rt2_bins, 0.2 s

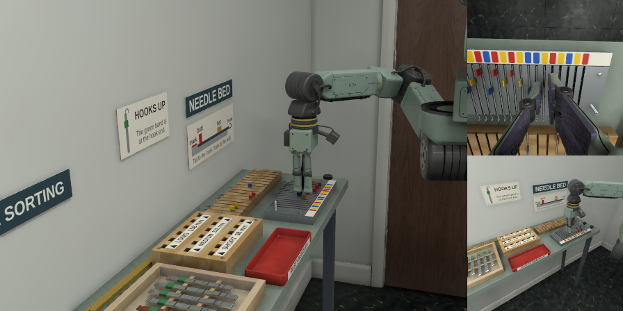R 559 -42 62, 0 0 -100, -2 100 0, 8. Base. Camera 220 1232 523, 37 -89 -28, -93 -37 -3

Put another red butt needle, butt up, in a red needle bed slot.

0 156 135 131 128 128 128 236 128 128 128
